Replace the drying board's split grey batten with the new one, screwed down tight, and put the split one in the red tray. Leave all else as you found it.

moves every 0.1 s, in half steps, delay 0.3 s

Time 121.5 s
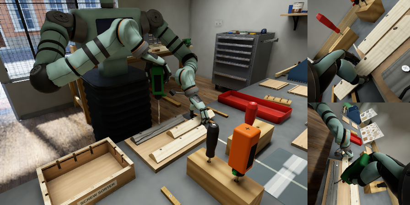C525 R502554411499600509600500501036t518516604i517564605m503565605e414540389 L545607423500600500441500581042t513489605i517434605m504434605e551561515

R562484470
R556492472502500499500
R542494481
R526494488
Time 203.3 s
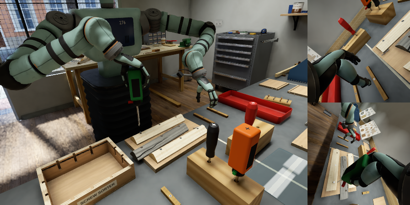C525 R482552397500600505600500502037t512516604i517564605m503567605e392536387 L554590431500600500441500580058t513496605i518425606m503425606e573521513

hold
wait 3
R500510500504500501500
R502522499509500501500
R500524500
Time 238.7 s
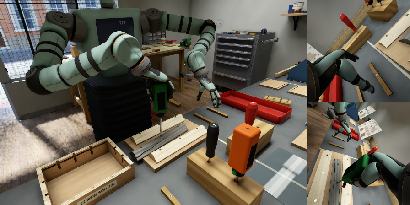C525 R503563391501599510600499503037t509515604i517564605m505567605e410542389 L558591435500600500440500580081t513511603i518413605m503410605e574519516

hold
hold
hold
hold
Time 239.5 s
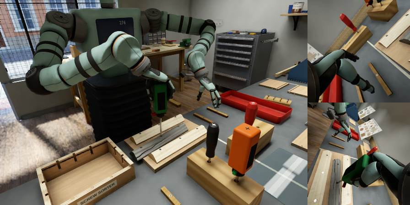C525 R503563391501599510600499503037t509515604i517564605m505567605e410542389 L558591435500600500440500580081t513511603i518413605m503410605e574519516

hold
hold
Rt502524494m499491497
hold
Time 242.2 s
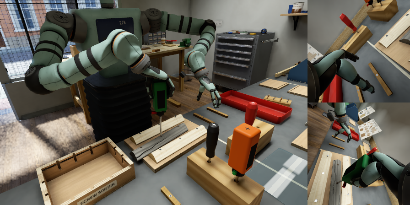C525 R502561392501599510600499503037t509515604i517564605m504567605e410542389 L558591435500600500440500580081t513511603i518413605m503410605e574519516

hold
hold
hold
R512496513 L498502501t500490501i500504500m500505500
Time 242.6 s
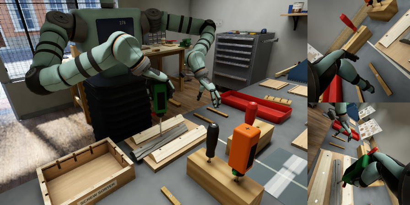C525 R502563392501599510600499503037t509515604i517564605m504567605e410542389 L558591435500600500440500580081t513511603i518413605m503410605e574519516

R529496527 L498506501i500504500
R543496537 Li500503500m500505500
R548496542 Lm500505500
R549496543 Lm500505500
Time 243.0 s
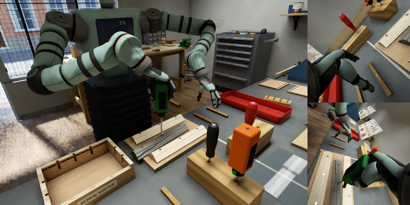C525 R506563395500599510600499503037t509515604i517563605m504566604e413542390 L557592435500600500440500580075t513504604i518418606m503414605e574519516

R547496544e552506519 L498498501m500504500
R549496543 Lt500495501i500496499m500501500
R549496543 Lt499500500i500494498m500501500
R547496542 Lt500501500i500497498
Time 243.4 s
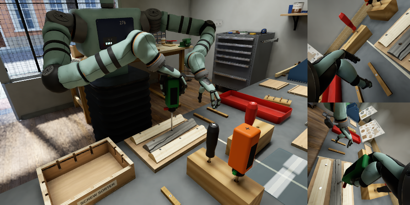C525 R517563404500599510600500503037t509515604i517563605m503566604e424542393 L558592435500600500440500580068t513501604i517421607m503419605e574519516

R547496542 Li500498499
R547496542 Li500499499
R543496539 Li500497498
R535496531 Li500497498
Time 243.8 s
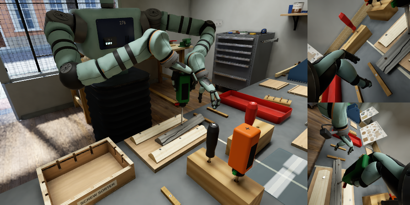C525 R528563413500600510600500503037t509515604i517563605m503566604e436541397 L558592435500600500440500580068t513500604i517420607m503420605e574519516

R524496522 Lt500498500i500493498m500501500
R509496510e509494501 Lt500492501i500497499m500503500
Re499494496 Lt500486501i500502500m500505500
R496490499 Lt500502500i501499499m500499500
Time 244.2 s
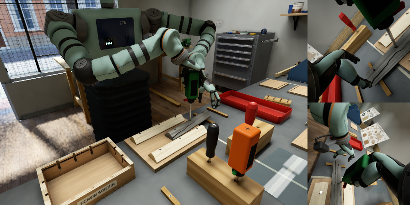C525 R537563420500600510600500503037t509515604i517563605m503566604e444539401 L558592435500600500440500580068t513501604i517420607m503420605e574519516

R496480501 Li501499498m500498500
R496466501
R490456503
R469456509
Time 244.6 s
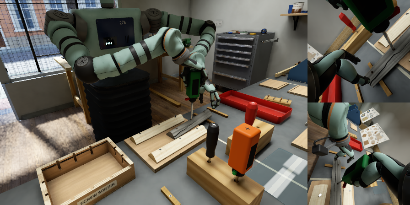C525 R537562420500599510600499503037t509515604i517563605m504566604e444538400 L558592434500600500440500580062t513497605i518422607m503421605e574519516

R447462517502498499500
R436478522 L496496501
R436490522502500499500
R449496518
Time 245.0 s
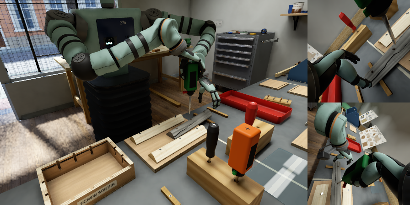C525 R533554421501599510600499503037t509515604i517563605m504566604e443535398 L558592435500600500440500580067t513500605i518420605m503421605e574519516

R466496513503498501500
R481496508
hold
hold
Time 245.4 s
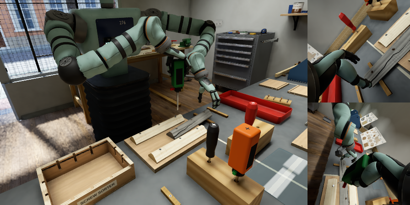C525 R521553426502599512600498503037t509515604i517563605m504566604e433537393 L558592435500600500440500580067t513500605i518420605m503421605e574519516

hold
hold
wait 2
R496496499 L496496499
hold
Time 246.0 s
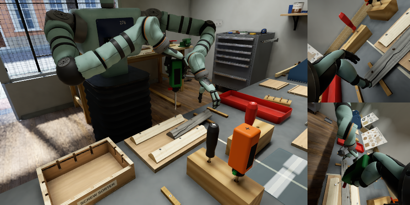C525 R520553426501599512600499504037t509515604i517563605m504566604e433537393 L558592435500600500440500580067t513500605i518420605m503421605e574519516

hold
R496494501
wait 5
R499494503498502501500
R501494502
hold
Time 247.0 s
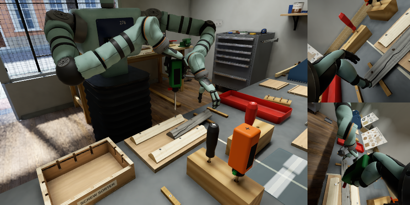C525 R520553426501599512600499504037t509515604i517563605m504566604e433537393 L558592434500600500440500580067t513500605i518420605m503421605e574519516

hold
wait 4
R497508503501500502500
R497522503
R498524501
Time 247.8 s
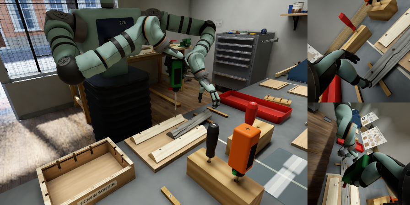C525 R520553426501599511600499503037t509515604i517563605m504566604e433536393 L558592434500600500440500580067t513500605i518420605m503421605e574519516

R496520501
R496510501
hold
hold
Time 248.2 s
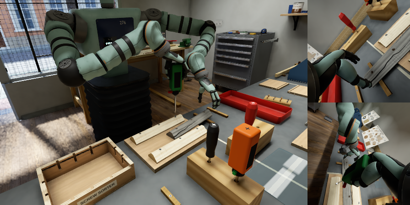C525 R520557426500599512600500503037t509515604i517563605m504566604e433539394 L558592434500600500440500580067t513500605i518420605m503421605e574520516

hold
R498498501
R501504502e500514508
R499508503e499516509
R496508501
